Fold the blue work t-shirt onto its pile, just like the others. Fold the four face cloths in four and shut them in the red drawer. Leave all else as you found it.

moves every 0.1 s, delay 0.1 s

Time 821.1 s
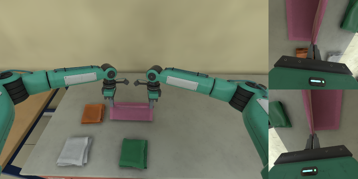C546 R525649354498596472504528596004e602587317 L467649358498596471497471404004e396576321 E500546

R500513515489501500500 L500512518490501500500e530509511
R500513514490501499500 L499512517491500501500
R501513514491500499500 L499512517491500501500
R501513514491500500500 L500514516491501500500
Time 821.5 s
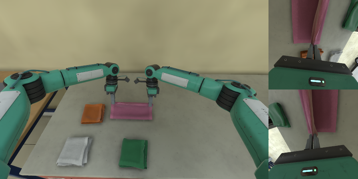C546 R525654360497590457505543590004e592590320 L467654366498590457496457410004e408580325 E500546

R501514512491501500500 L500514514491501500500
R501513510491501500500 L500513512492501501500
R501512508493500500500 L500512510493500501500
R500511506495500500500 L500512508495500501500
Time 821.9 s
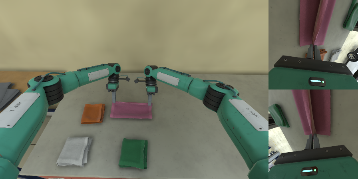C546 R525660366496584446505554584004e581593322 L467660372498584446495446416004e423586326 E500546

R500510506496500499500 L499511507496501500500
R500509506496500499500 L499510507496501500500
R501509505496500499500 L499510506496500501500
R501508503496500500500 L500507502497500501500
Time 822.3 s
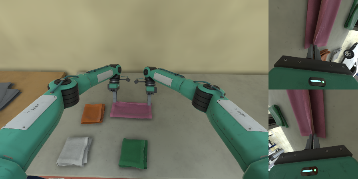C546 R525665369496580441506559580004e570595323 L467665376498580440495440420004e440591326 E500546

R501505500
hold
hold
L498498495499500500500
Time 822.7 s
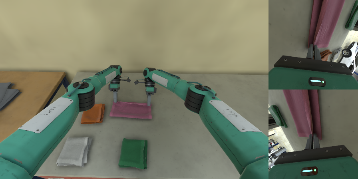C546 R525667370496579439505561579004e567596323 L467667378497579439495439421004e447592325 E500546

Le516502496
Le506501498
Le497499500
Le501501498
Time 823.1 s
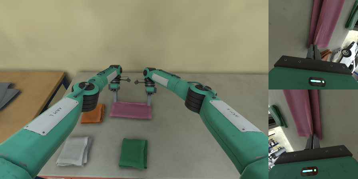C546 R525666370496579439505561579004e567596323 L467667378497579438495438422004e451592325 E500546

L498497494e501501497
Le501502497
hold
hold
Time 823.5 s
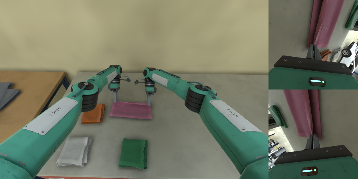C546 R525667370496579439505561579004e567596323 L467667378497579438495438421004e451592325 E500546

hold
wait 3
R500498497
hold
hold
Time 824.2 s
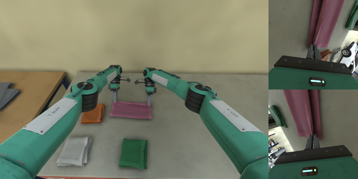C546 R525667370496579439505561579004e567596323 L467667378497579438495438422004e451592324 E500546

hold
R500500499 L499500495501501500500
R501501500499500500510 L499501496503501500510
R501500500500499499506 L499500496503501500506
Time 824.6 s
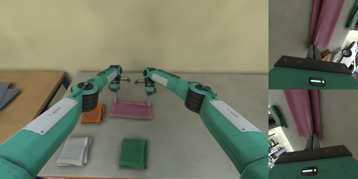C546 R525667370496579438505562579014e565596323 L467668378496580440494440421014e447592325 E500546

R500498500501499499504 L497497496503500499504
R500497499 L500497496
R501496500501500499500 L499495499503500500506
R500496504504500499500 L501496502506500500500
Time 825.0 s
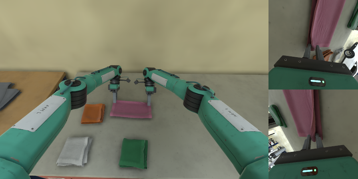C546 R526667371497579439505561579018e566595323 L467667378497581442494442419019e440590326 E500546

R500496508506500500500 L500495506509500499500
R501495513507500500500 L500494509510500499500
R501494515507500500504 L500494512511500499503
R500494514508500500500 L501494511511499500500
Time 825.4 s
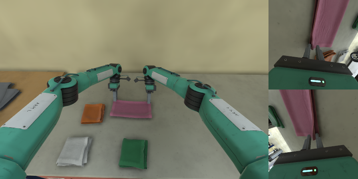C546 R526665376498584445506555584018e566594324 L467666381497588452493452412022e431587327 E500546

R501494510508500500500e502491503 L500492508510499500500
R502489505509500499500 L500487503510495501500e477492498
R503483501510500499504 L499481499510489502504
R504477498510500500500 L497476495510486503500
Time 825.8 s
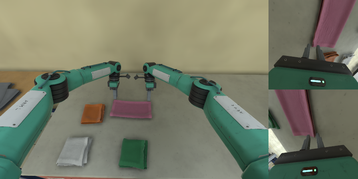C546 R526661380499591458506542590026e574589325 L467661384499595468501468405026e418581327 E500546

R504472498510500500500 L497473494510486503500
R505473498511500500500 L498476494509486503500
R506477498510500499500 L498482494508486503503
R507482498507502499500 L499490494506484502500
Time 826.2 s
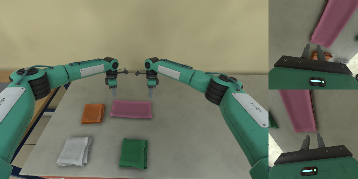C546 R528651379500596472506528596026e588583324 L466652382500598481522482404029e406574325 E500546

R508486497505505499503 L499496493503483501500e490495497
R509487496504506500500e516492497 L499499493501483500500
R511487494503506500500e517491496 L500499493501483500500
R513488491503507499500 L500499492501483500500
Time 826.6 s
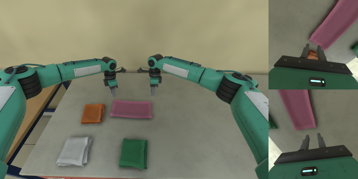C546 R532645378499598478514522597029e596579322 L466651380503599485545485412029e401572324 E500546

R515489490503507499500 L500499492501482501503
R517489490503506499500 L499499492501482501500
R518489488504506499503 L500499491501483500500
R520490486504506499500 L499499491501483500500
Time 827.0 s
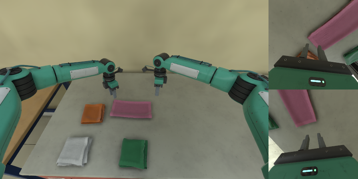C546 R539641374499599483523516596032e606577318 L465651377506599488566487426032e396573322 E500546

R521490485503507499500 L500499491501483500500
R523491484503507499500 L500499490501482500500
R525492483503506499500 L500499490501482500500
R526492481503506499500 L499499490501483500500e493497497
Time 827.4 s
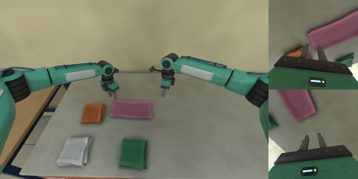C546 R548638368499599489533511594032e618576311 L465651373509599491583488445032e392573320 E500546

R527493480503506500500e528493481 L499499489501483500503
R529493479504506500500 L500499489501483500500
R530494478504507499500 L500499488501483500500
R531495477503507499500 L499499488501482500500
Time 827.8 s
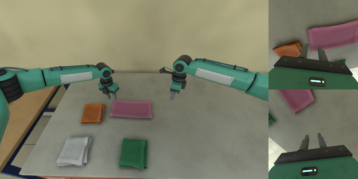C546 R560635359499600494541506591032e631572301 L465651369510599495594489467035e388571318 E500546

R532496477503506499503 L499499488501482501500
R534497475503506499500 L500499487501483501500
R532498476503506499500 L500499488501484500500
R521499484 L500499492500490500500
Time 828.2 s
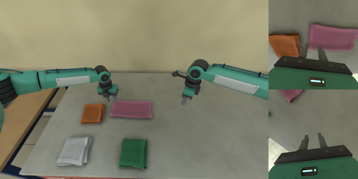C546 R573634349500600499550501587035e642571288 L465651365510599500599490491035e384571316 E500546

L499500497500496500500
L499500500
R498499500
hold
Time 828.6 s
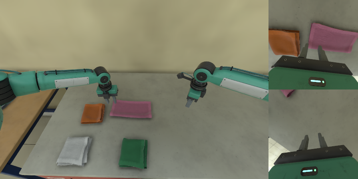C546 R576634348500600499550501586035e644571286 L465651364510599500599490495035e384571316 E500546

R500498498
L499498498
L499499498
hold
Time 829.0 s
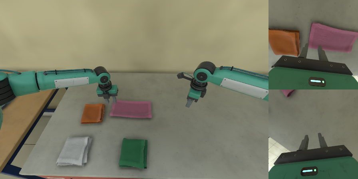C546 R576634348500600499550501586035e644571286 L465651364510599500599490495035e384571316 E500546

hold
hold
L501513504e508505504
L502527509500501499500e513513506
L502532509500502499500
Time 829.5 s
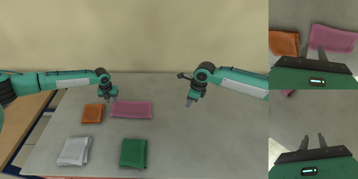C546 R576634348500600499550501586035e644571286 L465656366511599500599489494035e386574317 E500546

L501526506
L501519503500501500500
L500514500
L499510499
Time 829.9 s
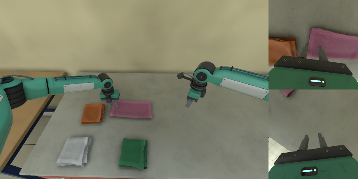C546 R576634348500600499550501586035e644571286 L466666368511599499599489493035e389579317 E500546

L499508499
L500507499
L500504499
L500501499
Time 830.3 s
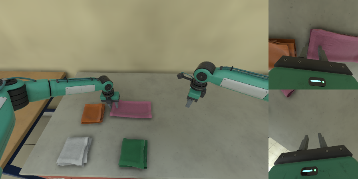C546 R576634348500600499550501586035e644571286 L466669368511599499599489493035e390580317 E500546

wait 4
L499500500
hold
hold
hold
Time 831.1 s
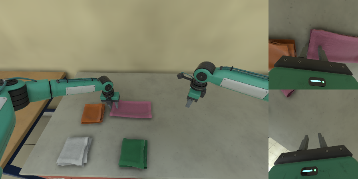C546 R576634348500600499550501586035e644571286 L466669368511599499599489493035e390581317 E500546

L500500499
L500502499
L500504499
hold
hold
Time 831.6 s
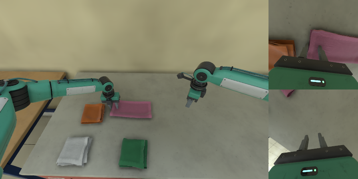C546 R576634348500600499550501586035e644571286 L466670368511599499599489493035e390581318 E500546

hold
hold
L500501499
hold
L500501499
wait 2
L500502499500500500495
hold
L501501498500500500490
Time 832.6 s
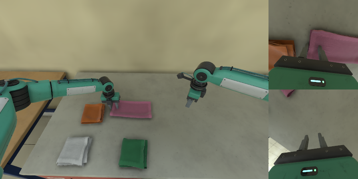C546 R576634348500600499550501586035e644571286 L466670368511599499599489493034e390582318 E500546

L502501498
L502501498500500500494
L503501498
L503502498500500500494
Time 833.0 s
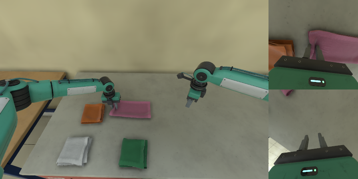C546 R576634348500600499550501586035e644571286 L467670368511599499599489493018e391582318 E500546

L504501499
L503501499500500500495
L503502499
L502502498500500500495
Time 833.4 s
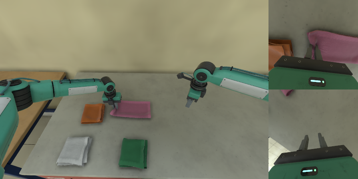C546 R576634348500600499550501586035e644571286 L468670368511599499599489493010e392582318 E500546

L501501498500500500495
hold
hold
L500502499
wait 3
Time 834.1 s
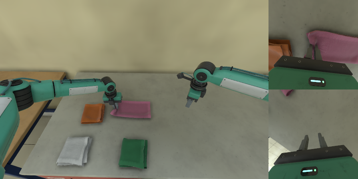C546 R576634348500600499550501586035e644571286 L469670368511599499599489493008e392582319 E500546

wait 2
L500497498
L501492498
L503489498
L505487499
L506486499
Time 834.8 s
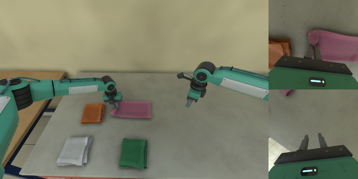C546 R576634348500600499550501586035e644571286 L470668368511599499599489493007e392581319 E500546

L506485499500500501500
L507485499500500502500
L510484499500500503500
L512483498500500503500
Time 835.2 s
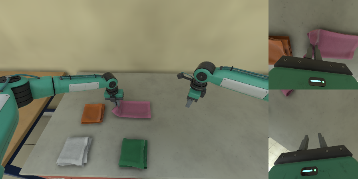C546 R576634348500600499550501586035e644571286 L473662368510600499599490493007e394578320 E500546

L513482498501500503500
L513483498501500504500e516489509
L514484498500500504500e517487509
L514485498500500505500e519490509
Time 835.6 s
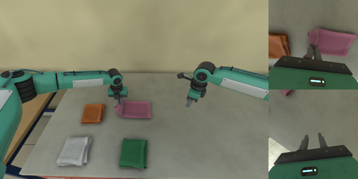C546 R576634348500600499550501586035e644571286 L479655367504600500600496493007e400573324 E500546

L514486498500500506500e521491509
L514486498500500507500
L514486499501500506500
L514487498501500506500
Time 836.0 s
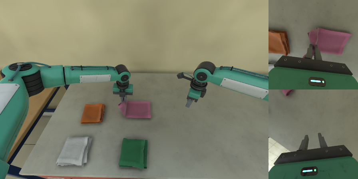C546 R576634348500600499550501586035e644571286 L485649367496600500600504493007e408569327 E500546

L514489498501500507500
L514491498500500507500
L514494499500500506500
L514497498501500507500
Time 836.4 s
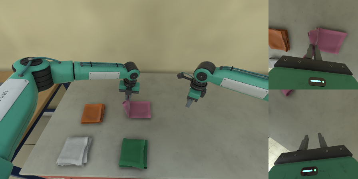C546 R575634348500600499550501586035e644571286 L491645366487599500599513493007e418566329 E500546

L514499498501500508500
L514501498501500508500
L515503498501500507500
L515504497501500507500
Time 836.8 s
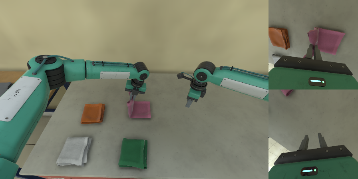C546 R575634348500600499550501586035e644571286 L498645366476597502597524493007e430566331 E500546

L514504498500500508500
L514504498500501508500
L514505498501501508500e535503499
L515506498501500508500e535504497
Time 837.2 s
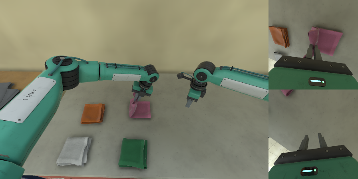C546 R575634348500600499550501586035e644571286 L504647365466594502594534493007e442568331 E500546

L515507498501500508500e537507496
L515510498501500508500
L514512498501500508500
L513514498501500508500
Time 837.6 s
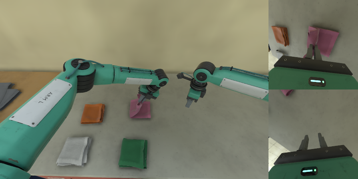C546 R575635348500600499550501586035e643571286 L510651365456590503590544493007e453570329 E500546

L512513498501500508500
L511513498501500507500
L510513498501501505500
L509514498501501504500
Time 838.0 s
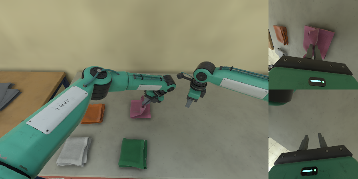C546 R575634348500600499550501586035e643571286 L516657365446584504584554494007e469577324 E500546

L508515498501500503500
L507516498500500503500
L506515498500500503500
L504509498
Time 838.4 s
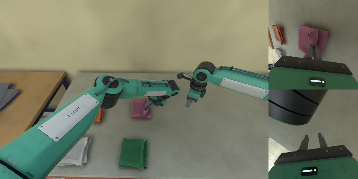C546 R575634348500600499550501586035e643571286 L520664365442581504581558494007e478584319 E500546

hold
hold
hold
hold
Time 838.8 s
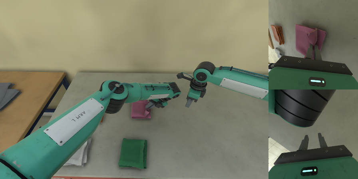C546 R575634348500600499550501586035e643571286 L521666364441581504581559494007e479585318 E500546

R502498495501504500500 L499499498
R504498491501507500500 L500499497
R506497487501508500500 L500499497
R507497485500508500500 L501499497500500500505
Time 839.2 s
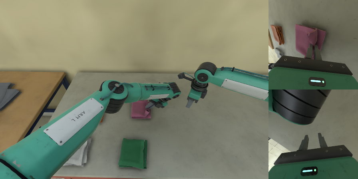C546 R576634346500600500556500583035e645571283 L521666364441581504581559494007e479585318 E500546

R509496482500510500500 L500498497500500499500
R510496480500512500500 L500498498500500498512
R511496478500512500500 L500497499500500498500
R511496478500512500500 L502497498500500497500
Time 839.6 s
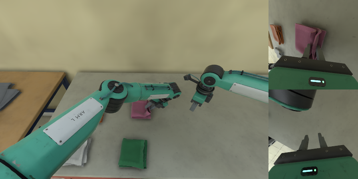C546 R580633339500600500568500574035e650570275 L521666364443582504582558494024e478584319 E500546

R511496479500511500500 L506496498500500496500
R509496481500509500500 L510496498500500494500
R508497483500508500500 L516496497500500494500e508497496
R508497484500508500500 L519496498500500494503e514497494
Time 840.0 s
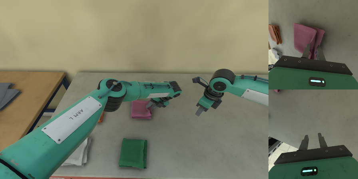C546 R585632331500600501578500563035e653568267 L525665364448585504585552494024e478583319 E500546

R507497486500509500500 L519495498500500493500
R505497488500508500500 L514493498500500493500
R503497491499506499500 L508488499499500491500
R502498493499504499500 L502482500499500490505
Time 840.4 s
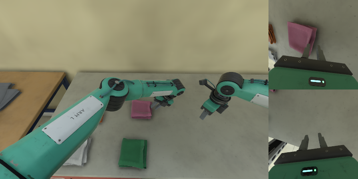C546 R588631326500600501585500553035e655567262 L532663363456590504590544493024e478581320 E500546

R502498494500503500500 L500475501499500489500
R502498495 L500470500499500489500
R501499495500502500500 L501470499499500488500
R500499496500502500500 L500474499499499489500
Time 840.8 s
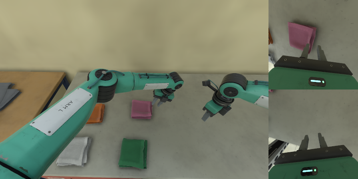C546 R589631324500600500586500550035e656567260 L533652363471596502595529493029e466574326 E500546

R500499498 L498481499500499492500e484489507
Re500497501 L496486498500499496503
L495487496500499497500
L493488495
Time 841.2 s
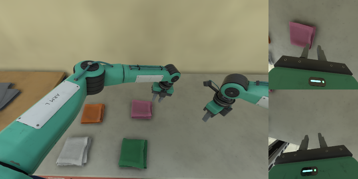C546 R589631323500600500587500549035e656566259 L533645363480598502598520494032e458569329 E500546

L489489494500500498500
L487489492500500497500
L485489491500499497500
L483490490499499498500
